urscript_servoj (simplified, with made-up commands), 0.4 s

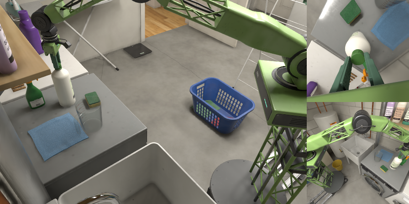R joints 1 66 52 0 60 168, 1137 -22 244, 2 0 -100, -19 98 0, 32. Torso joints 898. Base. Camera 530 935 935, 10 -74 -66, -99 -15 2
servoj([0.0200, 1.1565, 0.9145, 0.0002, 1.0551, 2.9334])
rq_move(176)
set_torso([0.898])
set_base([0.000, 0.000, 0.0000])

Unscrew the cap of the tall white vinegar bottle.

servoj([0.0184, 1.1811, 0.9088, -0.0034, 1.0454, 2.9364])
rq_move(255)
set_torso([0.896])
set_base([0.000, 0.000, 0.0002])
